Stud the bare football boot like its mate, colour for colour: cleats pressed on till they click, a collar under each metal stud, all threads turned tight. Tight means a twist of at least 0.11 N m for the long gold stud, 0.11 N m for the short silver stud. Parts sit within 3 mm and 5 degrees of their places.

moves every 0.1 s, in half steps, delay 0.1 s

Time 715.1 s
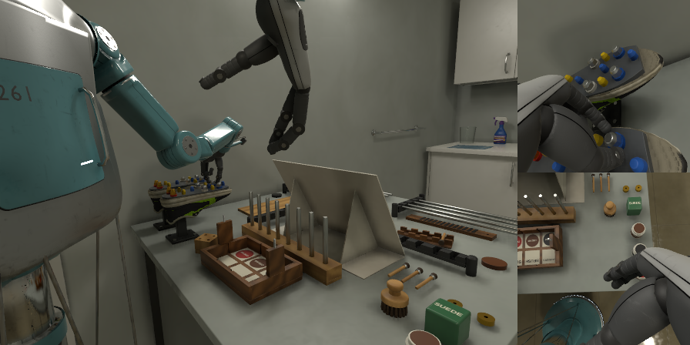C511 R496497346431565531571570511096t515488623i521606624m504606625e465467274 L452557525500600500594500465012t515472624i515434626m507457574e444519448

hold
L500500500500500500500
hold
hold
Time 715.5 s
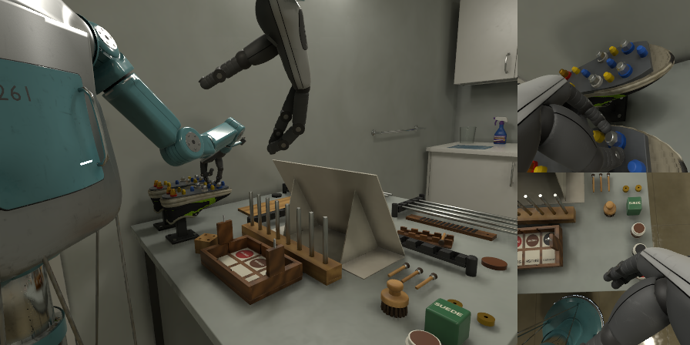C511 R496497346431565531571570511096t515488623i521606624m504606625e465467274 L452557524500600500595500470012t515472624i515434626m507457574e446517450

L500500502500490500500
L500500502500482500500t499498500i500503500
Lt500496500i501506500
Lt500496500
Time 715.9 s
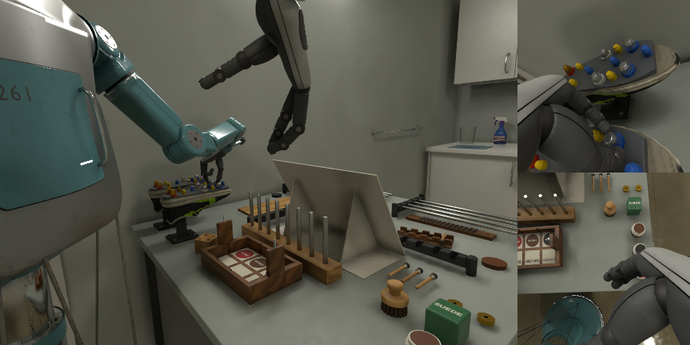C511 R496497346431565531571570511096t515488623i521606624m504606625e465467274 L452557525500600500597500477010t515471624i515435626m507457574e447515451

L500498500500498500500t500496500i501506500
Lt500496500i500501500
Lt500498500
Lt501491497i502513496m500500499
Lt502480493i504524491m500500497
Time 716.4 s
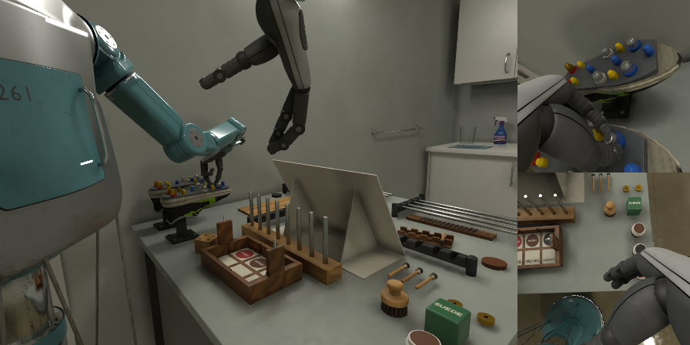C511 R496497346431565531571570511096t515488623i521606624m504606625e465467274 L452557525500600500598500478005t515467625i516438626m507457574e447514452

L500500500500508500500t503473488i506531485
L500500502500550500500m500500497
L500500502500594500500t504472488m500500497
L500500500500616500500i506529486m500500497e411568447
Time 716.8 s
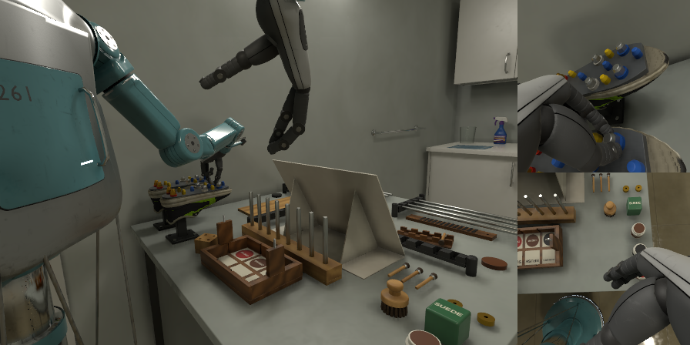C511 R496497346431565531571570511096t515488623i521606624m504606625e465467274 L452557525500600500590500456002t515466624i516441625m507456570e445517449

L498500502500620500500m500500497
L500500502500622500500
L500500504500620500500m500500497
L500500504500620500500e379510518
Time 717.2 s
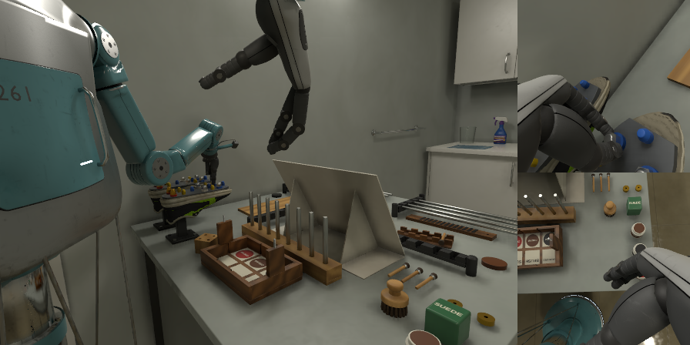C511 R496497346431565531571570511096t515488623i521606624m504606625e465467274 L452557525500600500525500403002t515466624i516441625m507456567e425529440

L500500504500618498500m500500497
L500500504500600498500
L500500504500580498500
L500500504498568500500m500499499
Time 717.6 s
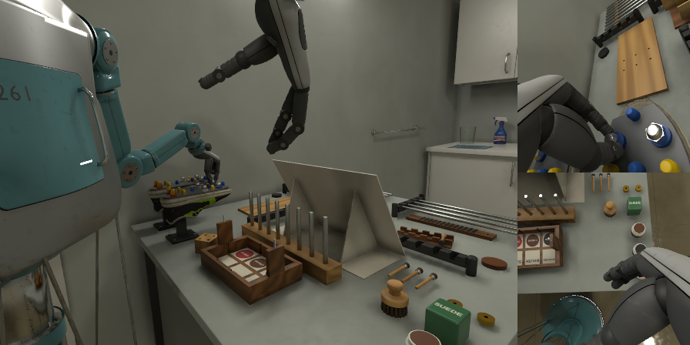C511 R496497346431565531571570511096t515488623i521606624m504606625e465467274 L452557525500600501450500413002t516467624i516442625m507456564e402529446

L500500504498566500500
L502500504498568498500
L502500504498568498500
L502500504500566500500e492468549
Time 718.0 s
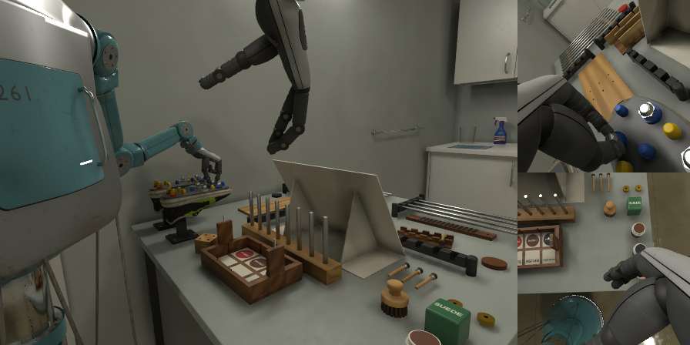C511 R496497346431565531571570511096t515488623i521606624m504606625e465467274 L452557525500600500415500447003t519467624i516442625m507455563e392523455

L502500502500562500500t498471487
L502500502500540498500
L502500502498516498500
hold
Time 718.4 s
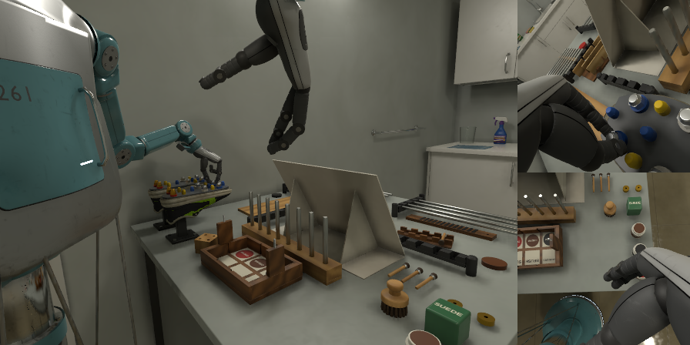C511 R496497346431565531571570511096t515488623i521606624m504606625e465467274 L452557525500600501402501480003t521467624i516442625m507455563e391517463

hold
Lt496478492i504522491
Lt498492498i501508498
Lt500501500i500499500
Lt500501500
Lt500501499i500498499
Lt499501500i499498500
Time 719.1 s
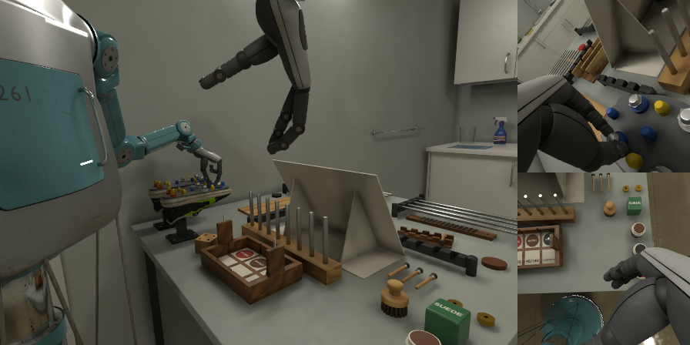C511 R496497346431565531571570511096t515488623i521606624m504606625e465467274 L452557526501600500402501481006t521469625i516441626m507455563e391517464

Lt498503500i499494500m500500502
L500500500t496503500
Lt494503500m499501507
Lt493503500m499501504
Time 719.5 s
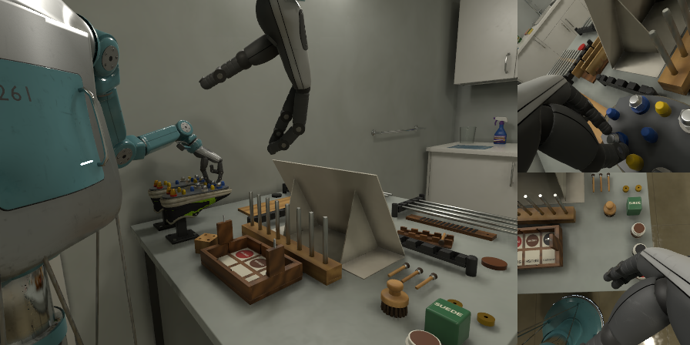C511 R496497346431565531571570511096t515488623i521606624m504606625e465467274 L452557526501600500402501480011t521471624i515436625m507455564e391517464

Lt494502500m500502505
Lt498500500m500501504
Lt501499500
Lm500500502
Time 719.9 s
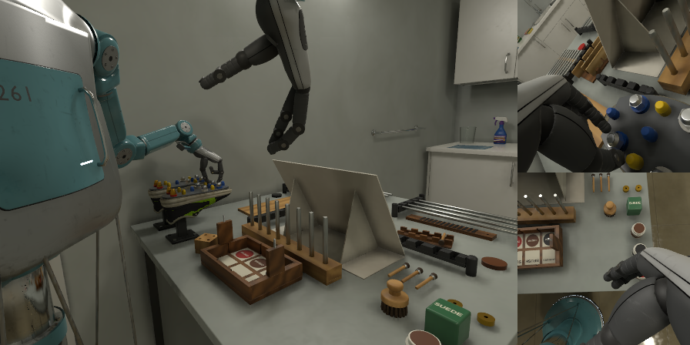C511 R496497346431565531571570511096t515488623i521606624m504606625e465467274 L452557526500600500402500480013t513474624i515434625m507458571e391517464

Lm500499502
hold
L500490500
L500470500m500499501
L500446500
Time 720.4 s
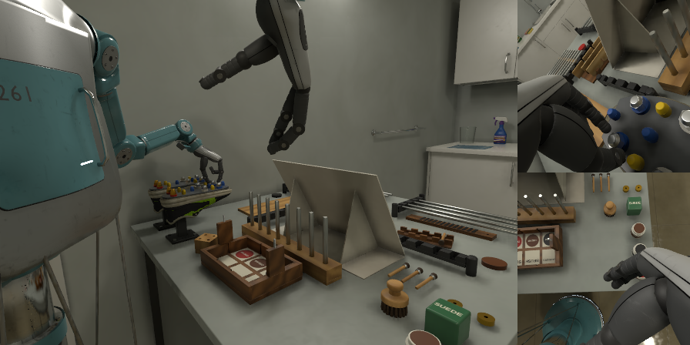C511 R496497346431565531571570511096t515488623i521606624m504606625e465467274 L452556526501600500402500480012t515473624i515434625m507457573e391517464

L500426500
L500418500
L500418500
L500428500
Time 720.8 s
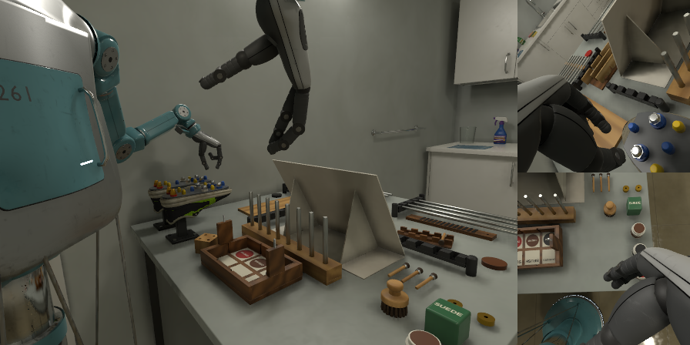C511 R496497346431565531571570511096t515488623i521606624m504606625e465467274 L452541526500600500402500480013t515473624i515434625m507456574e390514467

L500442500
L500462500
L500482500
hold
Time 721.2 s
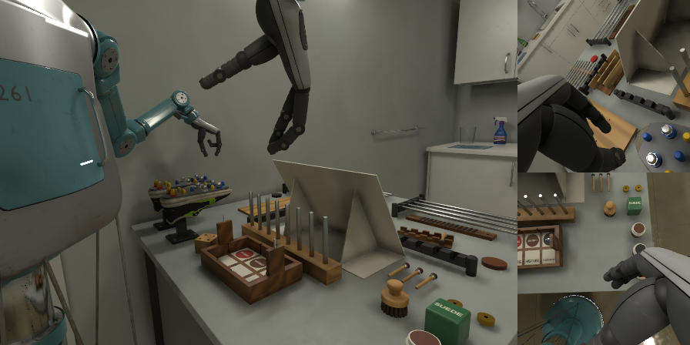C511 R496497346431565531571570511096t515488623i521606624m504606625e465467274 L452530526500600500402500480013t515473624i515434625m507456574e389510471

hold
hold
hold
hold
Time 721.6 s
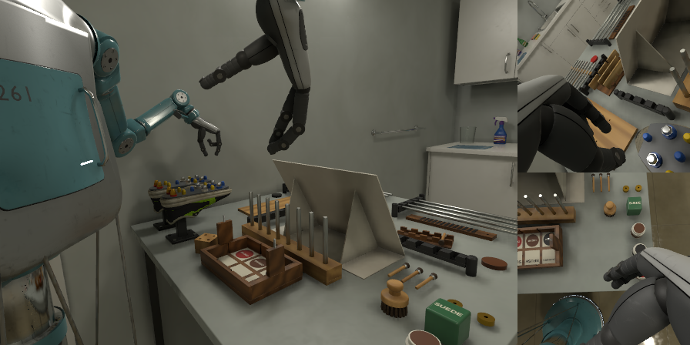C511 R496497346431565531571570511096t515488623i521606624m504606625e465467274 L452530526500600500402500480013t515473624i515434625m507456574e389510471

hold
hold
hold
hold
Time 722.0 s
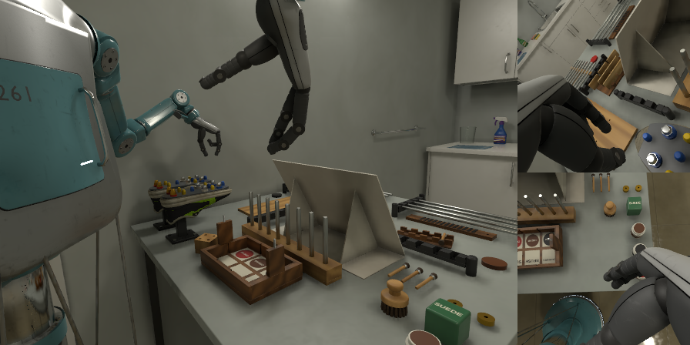C511 R496497346431565531571570511096t515488623i521606624m504606625e465467274 L452530526500600500402500480013t515473624i515434625m507456574e389510471

done
